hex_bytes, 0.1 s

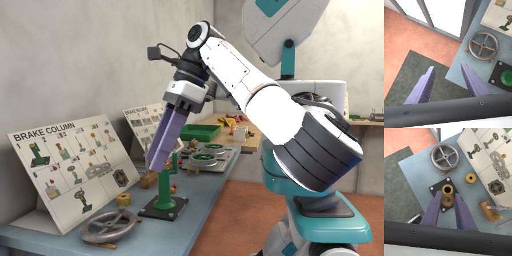R -61 158 799, -36 90 -26, -57 0 82, 29. L -77 159 518, -41 91 -11, -28 0 96, 60. Camera 1219, 0 18 98, 100 1 0

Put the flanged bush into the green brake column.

85C806868800800800FFF800800800800800800886
